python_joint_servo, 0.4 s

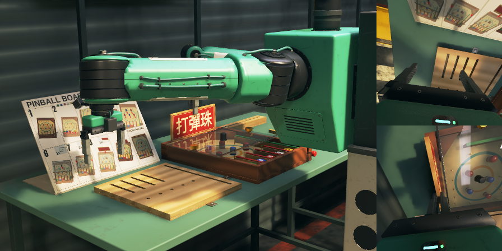R joints 80 27 -76 89 -99 99 151, 636 -108 127, 0 0 -100, -100 2 0, 7. L joints 103 69 -111 109 91 -80 -141, 528 400 97, 0 0 -100, -1 -100 0, 110. Torso joints 602. Base. Camera -605 1283 519, 66 -72 -23, -74 -67 -2
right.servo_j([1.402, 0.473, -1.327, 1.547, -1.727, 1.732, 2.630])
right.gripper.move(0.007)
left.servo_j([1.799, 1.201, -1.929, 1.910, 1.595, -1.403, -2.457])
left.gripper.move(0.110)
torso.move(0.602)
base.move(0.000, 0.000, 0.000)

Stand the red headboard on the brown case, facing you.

right.servo_j([1.403, 0.472, -1.327, 1.546, -1.726, 1.733, 2.630])
right.gripper.move(0.022)
